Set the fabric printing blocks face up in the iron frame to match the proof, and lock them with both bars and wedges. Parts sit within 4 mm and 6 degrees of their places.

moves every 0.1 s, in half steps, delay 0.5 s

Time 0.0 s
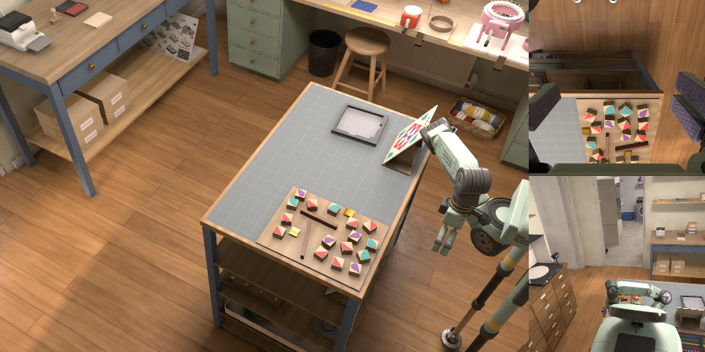C549 R637803459500600500452500412120e644781541

hold
B500501500
B501503499
B502506498
B502509498
B503512497
B504515496
B505517496
B505520495
B506523494
B506526493
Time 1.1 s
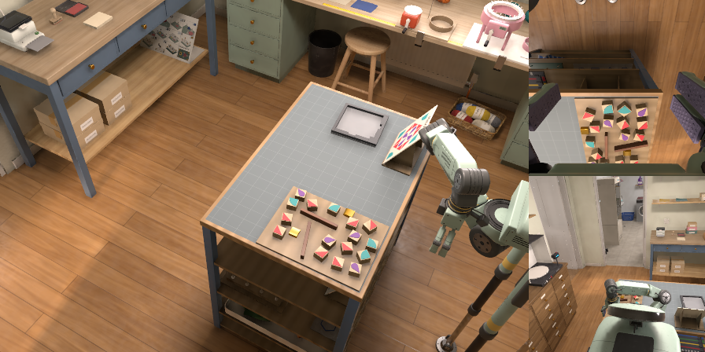C549 R635803458500600500452500412120e643781539

B507528493
B508530493
B509533492
B509535491
B509536491
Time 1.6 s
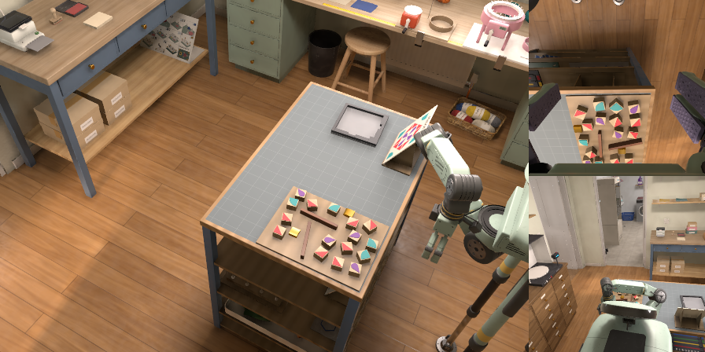C549 R629803453500600500450500413120e637781533

B510538490
B511539490
B511541489
B511542489
B511543489
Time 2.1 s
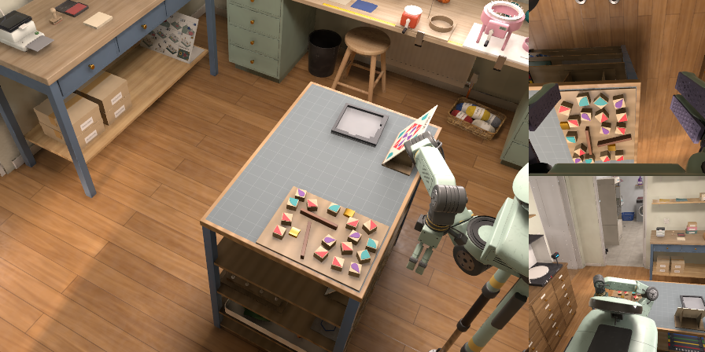C549 R615803442500600500447500415120e625781522

B512544489
B512545489
B512545489
B512544489
B512545488
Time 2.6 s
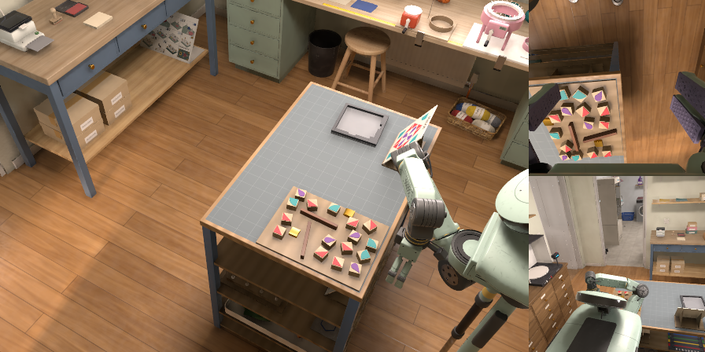C549 R599803431500600500444500417120e612781509

B512544488
B512546488
B512545489
B512544489
B512543489
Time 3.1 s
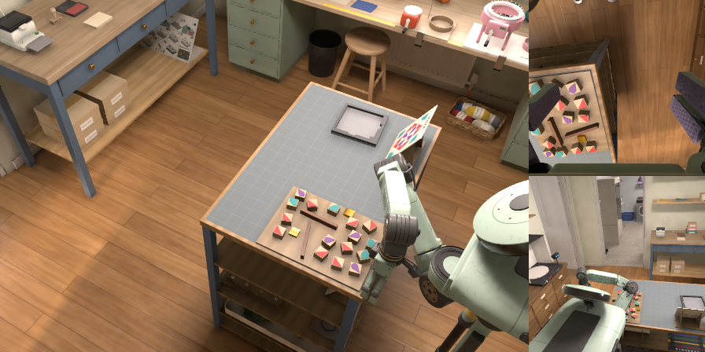C549 R580803418500600500441500420120e597781497

B511542489
B510540490
B510539490
B510538491
B510536491
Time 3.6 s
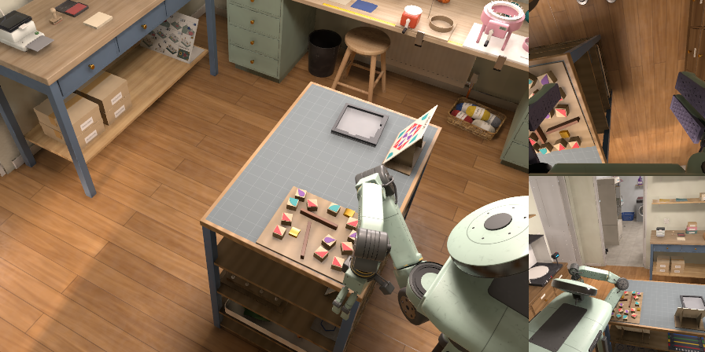C549 R561803408500600500437500422120e581781485

B509534491
B508531492
B507529493
B507527493
B507524494
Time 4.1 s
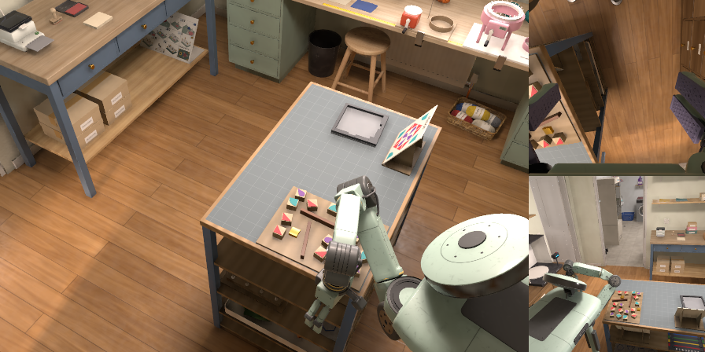C549 R544803398500600500434500425120e567781475

B506522494
B505520495
B504517496
B504514496
B503511497
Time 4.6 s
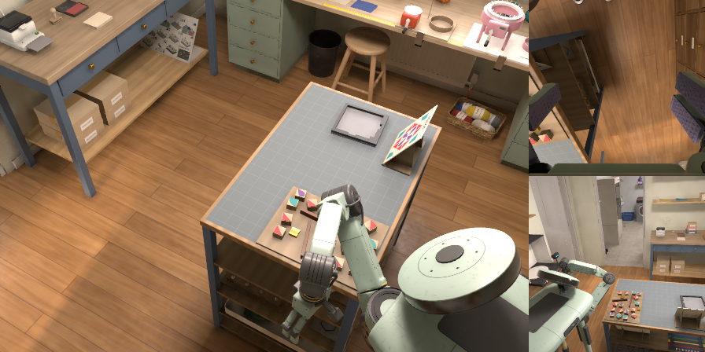C549 R532803392500600500432500426120e559781469

B502508498
B501505499
hold
B503504499
B508510497
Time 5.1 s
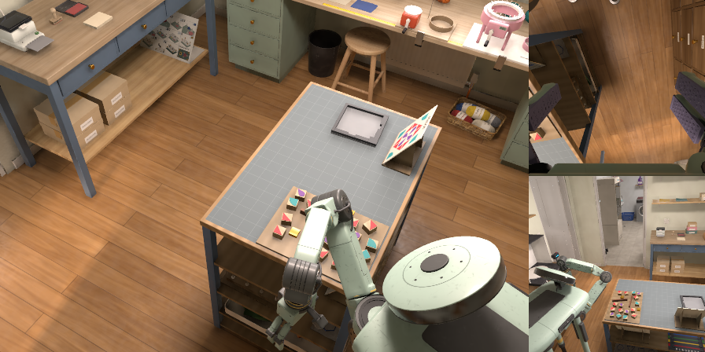C549 R524803388500600500431500428120e552781465

B514518495
B520524493
B525530491
B528534490
B530537489
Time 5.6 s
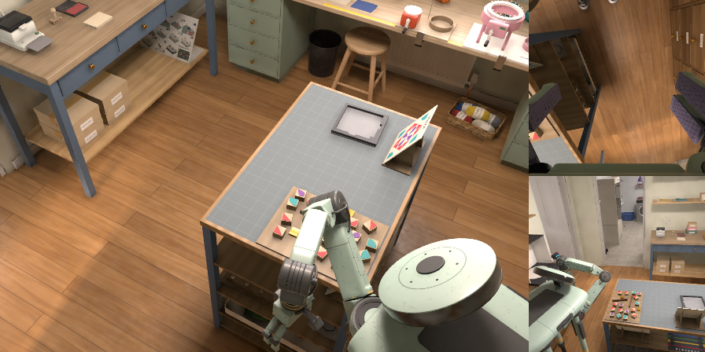C549 R521803388500600500431500428120e548781464

B532539489
B532539489
B531537489
B528534489
B524529491
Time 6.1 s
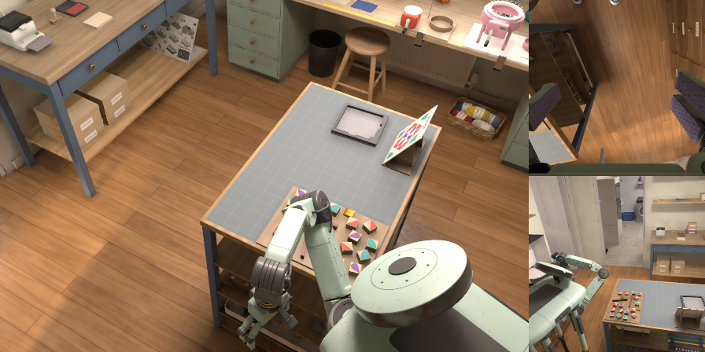C549 R502803389500600500428500430120e531781464

B519524493
B514518495
B509511497
hold
B504501500
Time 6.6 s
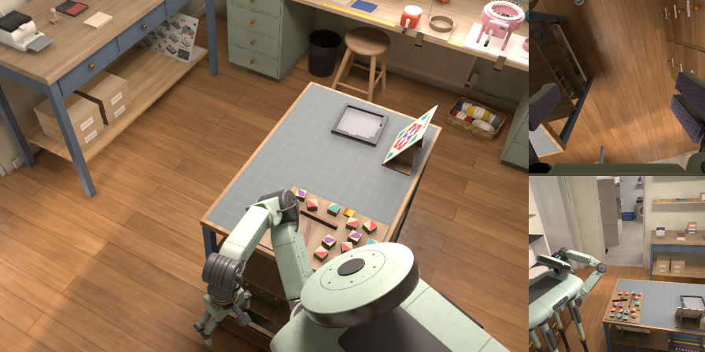C549 R478804391500600500425500433120e510781465

B509502500
B516506500
B522508500
B528510500
B533512500
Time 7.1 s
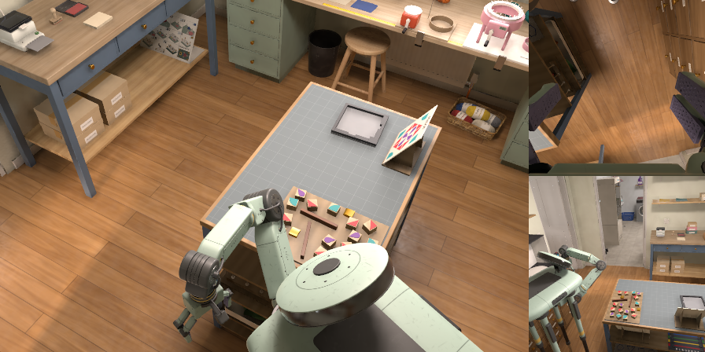C549 R469803392500600500425500434120e504781465

B538514500
B543516500
B548518500
B552519500
B555520500
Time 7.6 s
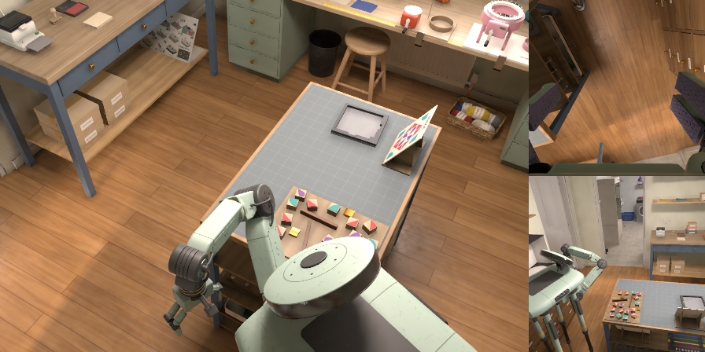C549 R462803396500600500425500434120e496781470

B558521500
B562523500
B564523500
B566524500
B567524500
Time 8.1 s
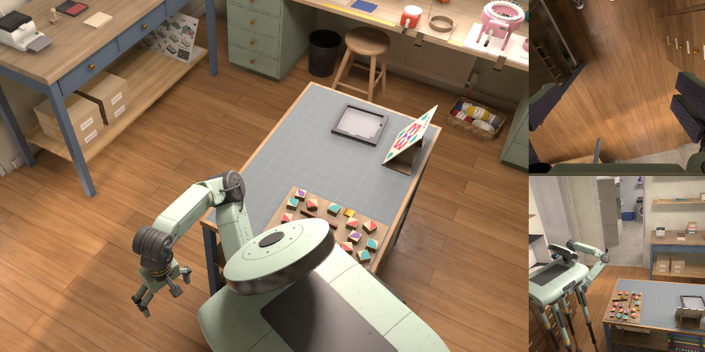C549 R436803411500600500425500434120e468781486

B568525500
B570526500
B569525500
B568525500
B566524500
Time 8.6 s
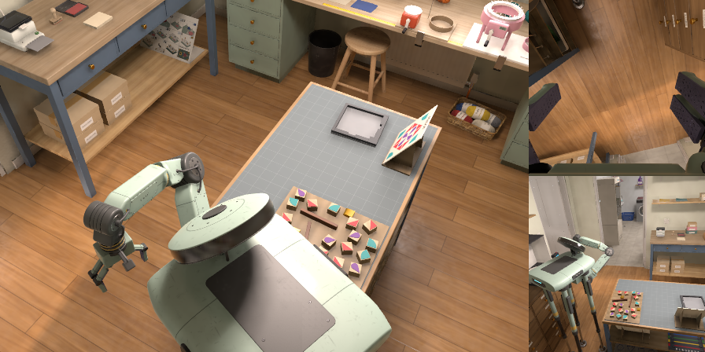C549 R407803427500600500425500434120e442781500

B566524500
B563523500
B561522500
B558521500
B552519500
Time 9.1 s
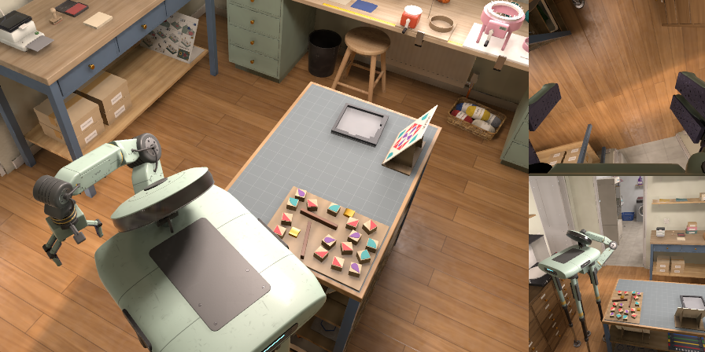C549 R373803446500600500425500434120e407781519

B549518500
B545516500
B541515501
B536513500
B529511500
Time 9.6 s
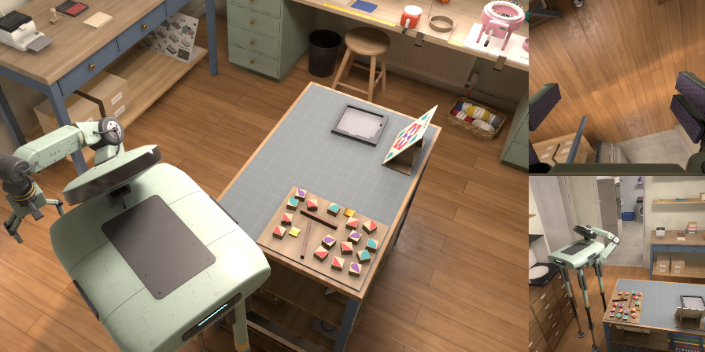C549 R341804463500600500425500434120e376781537

B523508500
B517506500
B512504500
B506502500
B503501499
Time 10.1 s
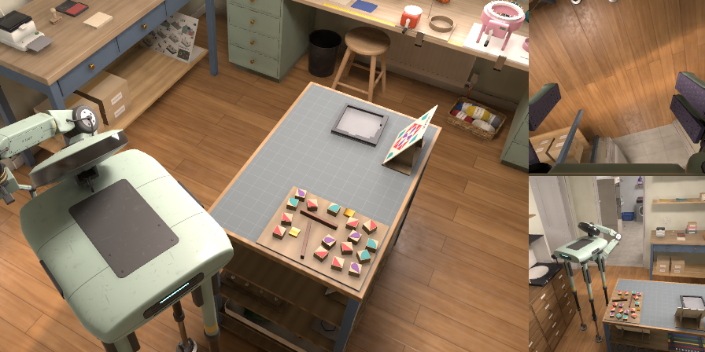C549 R319803475500600500425500434120e354781549

B503501494
B506503488
B510504482
B514505476
B518506470
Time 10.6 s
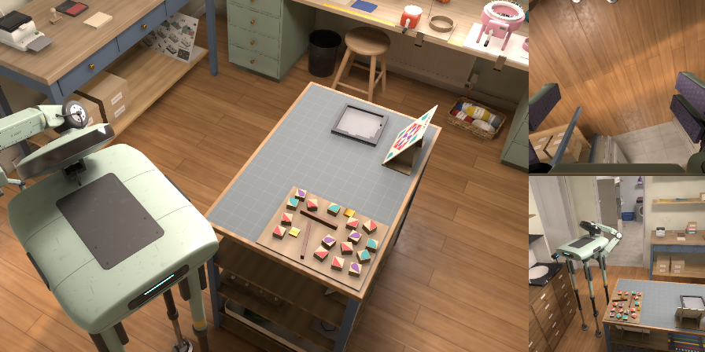C549 R311803480500600500425500434120e346781553

B521507465
B523508460
B527509454
B529509450
B532510445
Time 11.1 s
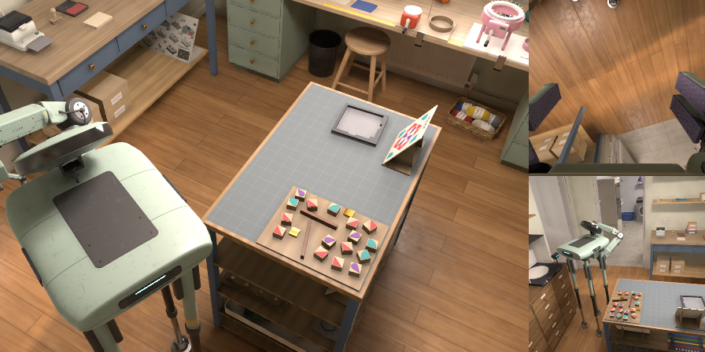C549 R310803487500600500421500438120e348781558

B534511441
B538512435
B539512433
B542512428
B543513426
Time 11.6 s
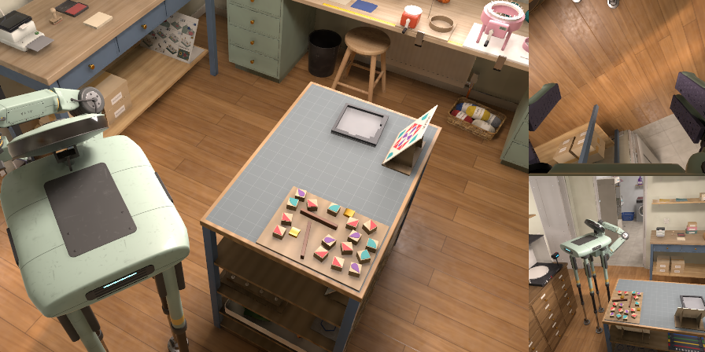C549 R306803512500600500412500453120e358781578

B544513424
B545513423
B548514418
B548514417
B547514419
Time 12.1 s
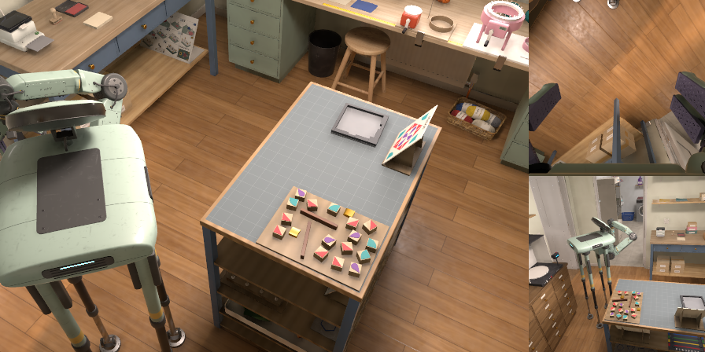C549 R310803547500600500403500477120e378781598

B549514416
B548514418
B548514418
B548514417
B548514418
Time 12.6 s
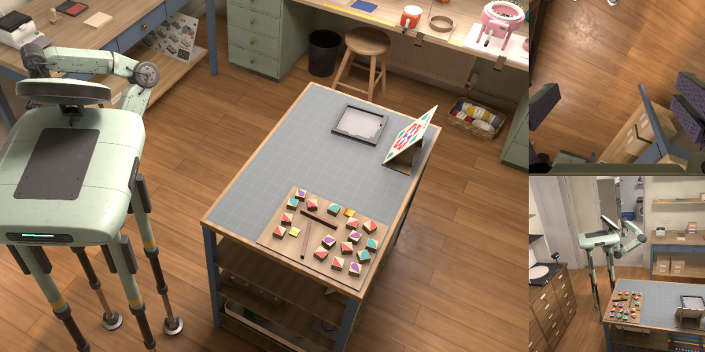C549 R323804583500600500400500504120e399781613

B546513423
B544513424
B543513426
B542513427
B540512432
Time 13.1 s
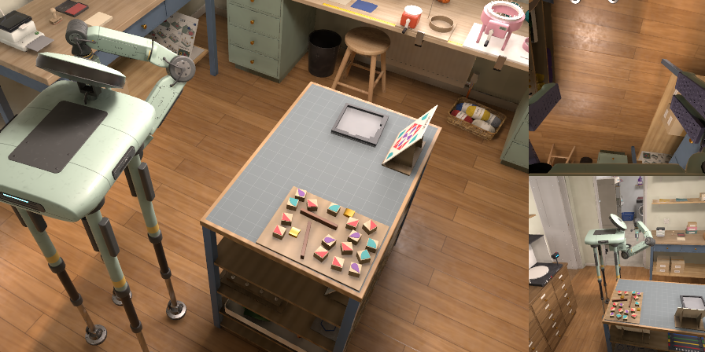C549 R354803621500600500407500538120e439781623

B537511436
B534511441
B532510444
B530509449
B527509453
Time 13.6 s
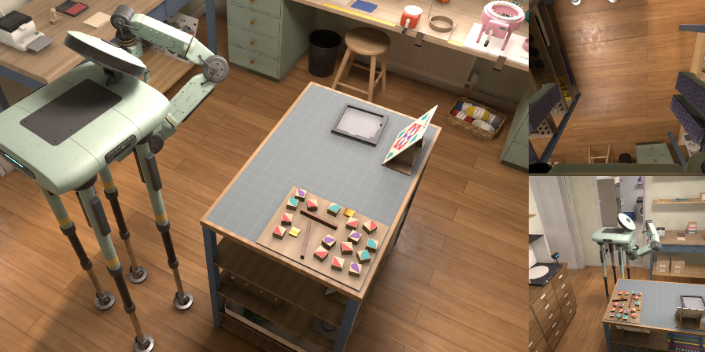C549 R387803643500600500422500562120e469781621

B524508458
B520507465
B518506469
B515505475
B511504481
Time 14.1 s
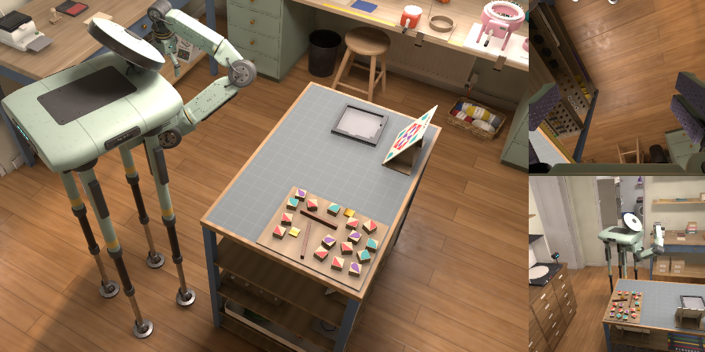C549 R416803652500600500437500577120e490781615

B507503487
B504502492
B502501494
B503503487
B506507472
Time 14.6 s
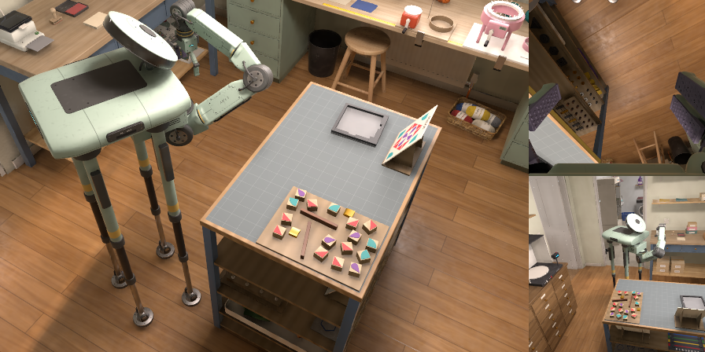C549 R432803655500600500446500584120e499781610

B509510456
B512513445
B514514438
B515515433
B514515435
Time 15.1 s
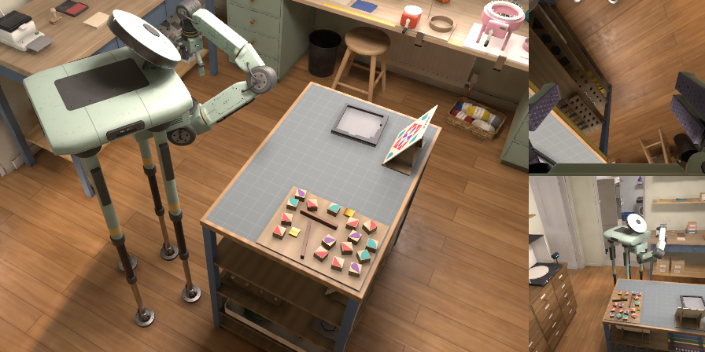C549 R436803655500600500449500586120e502781607

B513514441
B511511450
B508508463
B504505478
hold
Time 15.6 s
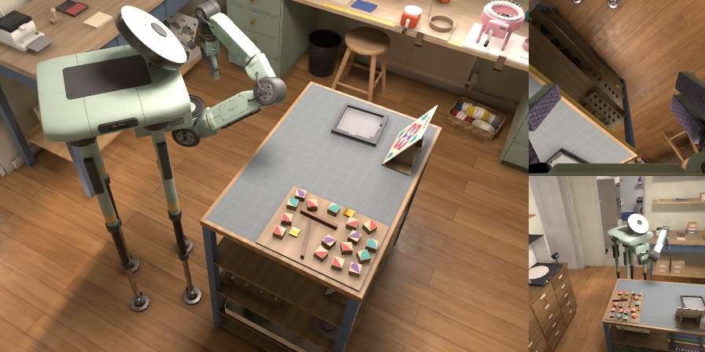C549 R458803650500600500471500596120e511781586

hold
hold
hold
hold
B500500498
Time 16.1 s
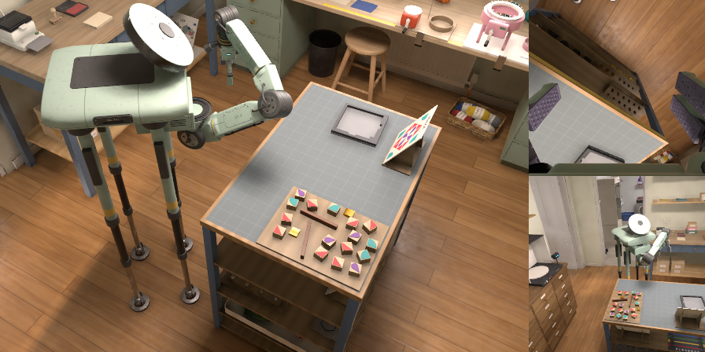C549 R470803644500600500485500599120e513781575

B502502491
B505505479
B507508466
B510511454
B512513444
B514514437
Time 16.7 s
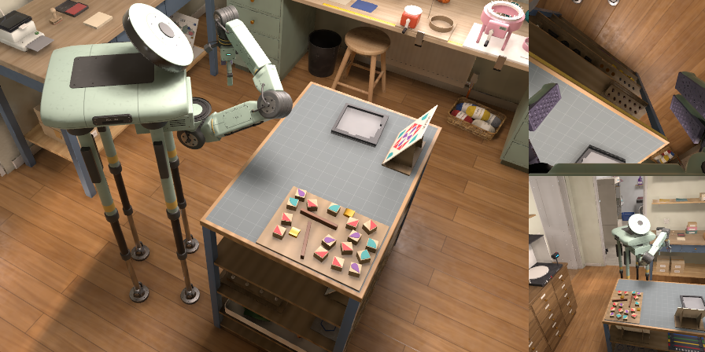C549 R470803643500600500486500599120e513781574

B515515432
B516516427
B516516426
B516516426
B515515431
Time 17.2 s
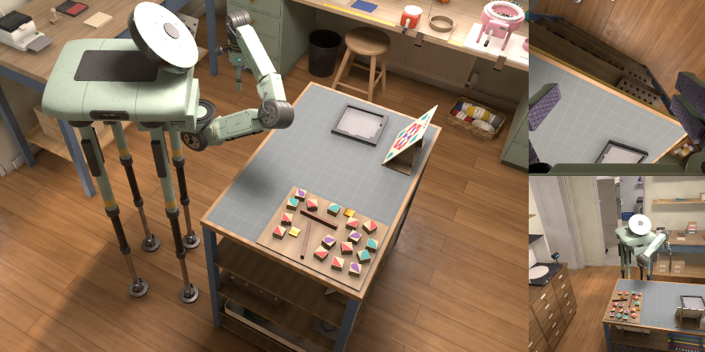C549 R484803634500600500504500600120e514781558

B514514435
B513513441
B511511450
B508509463
B506506474
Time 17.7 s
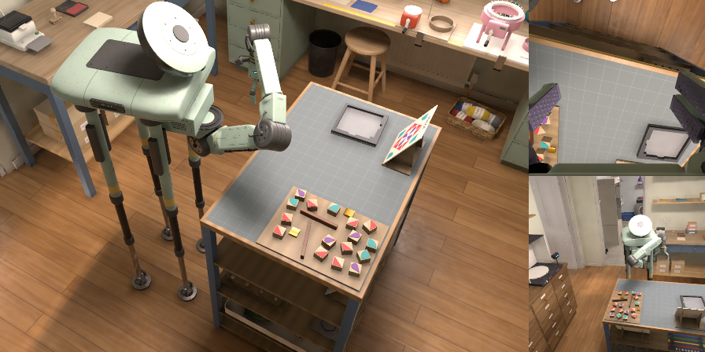C549 R501803614500600500531500595120e509781533

B503503486
hold
hold
hold
hold
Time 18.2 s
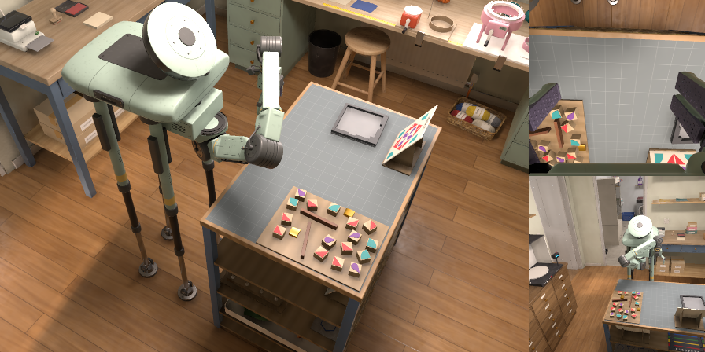C549 R509803600500600500546500589120e503781518

hold
R508504490500504500460
R519508477500508500460
R535518455500516500460
R549526439500524500500
R563530423500530500500e469542451
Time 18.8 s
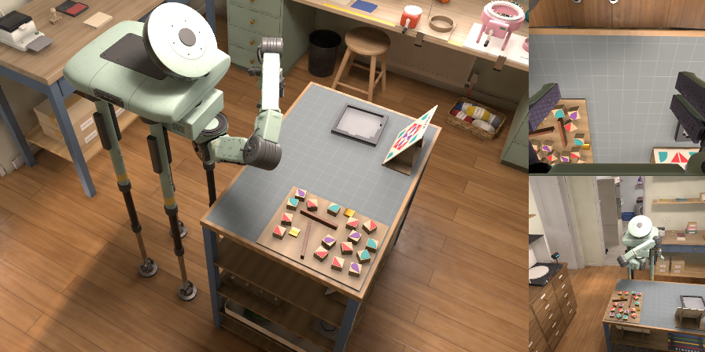C549 R509803599500600500547500588120e503781518

R572534411500532500500e440524449
R573536407498534499460e433516455
R574536405499536497460e429502466
R575536408499534497460e445504474
R576536404499536497460e465514479
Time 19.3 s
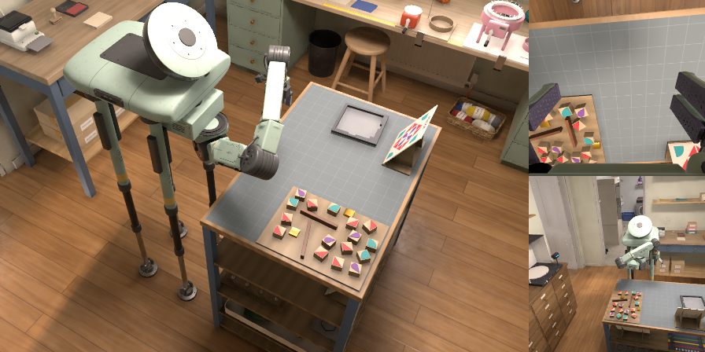C549 R516807590500600500557500582120e500787511

R575536408499534497460
R578536406499536497468
R575536408498534499500
R575536408498534499500
R578536406499536497500
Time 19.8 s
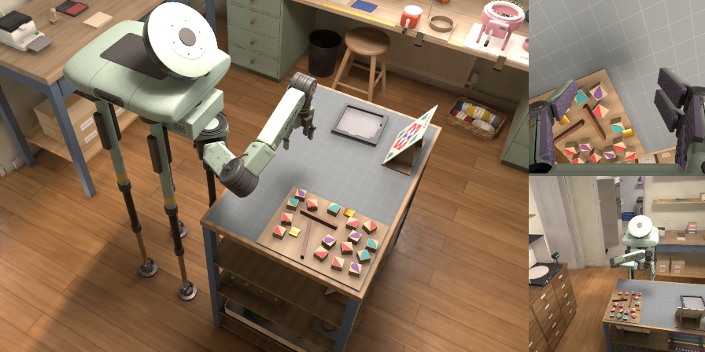C549 R536817565499600500580501560085e485792500

R576536406499536497500
R576536406497536497500
R578536406497536497500
R578536406499536497500
R577536408498534499500
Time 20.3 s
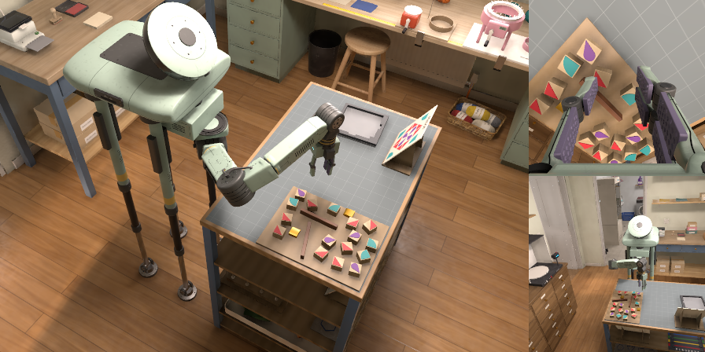C549 R556827540499600501595501531044e484798497

R580538405498534499500
R579536409497534497500
R570532415497532497500
R559526430497528497500
R545518450497520497500
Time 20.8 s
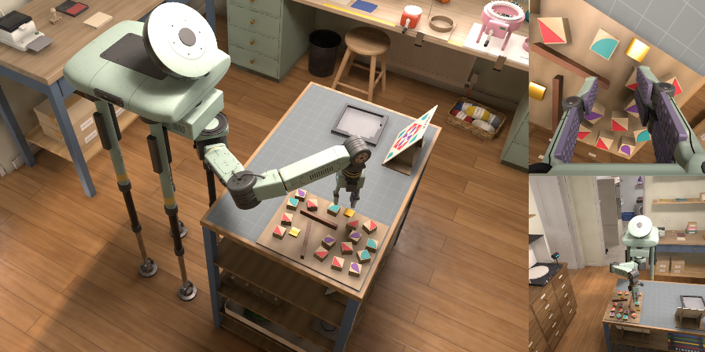C549 R578838512499600501600501495044e495804500

R529510472497512497500
R515504488
R505500498
hold
R502498501500500500500
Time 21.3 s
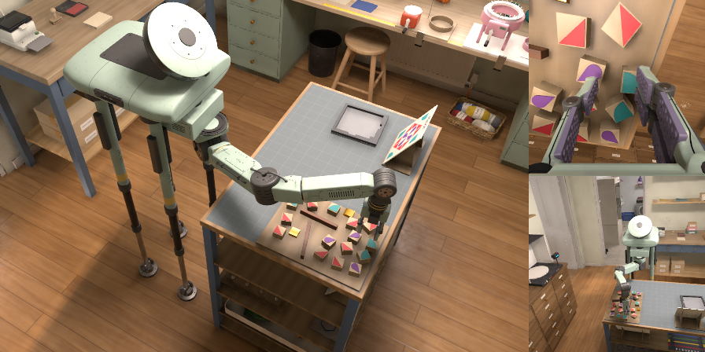C549 R594846491499600501595501469044e509807508

hold
hold
R499510502
R499520504
R499528504
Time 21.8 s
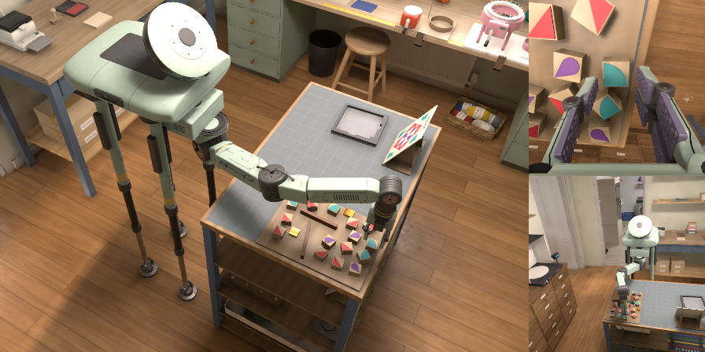C549 R598847487500600500593500464044e513808511

R499526502
R499522502
R500516500
R500510500
hold
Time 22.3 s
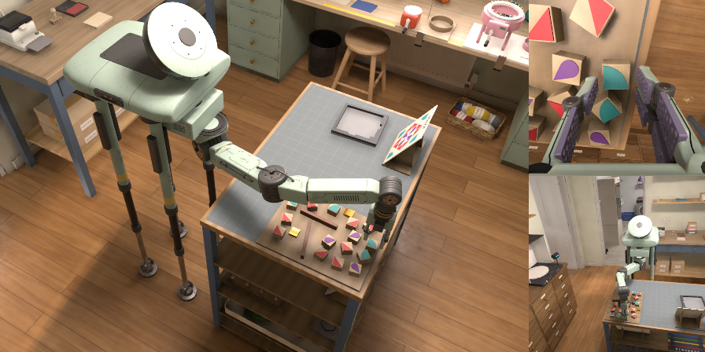C549 R598850488500600500593500464044e513810510

hold
R500500500500500500487
hold
hold
hold
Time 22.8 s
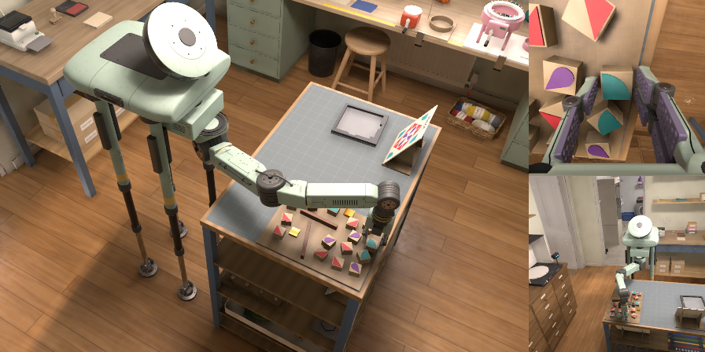C549 R598855488500600500593500464044e512812508

hold
hold
R500492500500500500495
R499482502
R500466513500504500500
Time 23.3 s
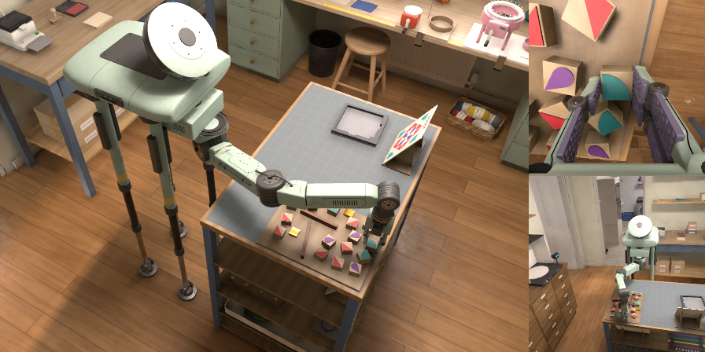C549 R598855488500600500593500464036e512812508

R500456530500508500500
R501462558500514500500
R500476583500522500500
R501490604500528500500
R500496619502532501500
R501500623502532501500
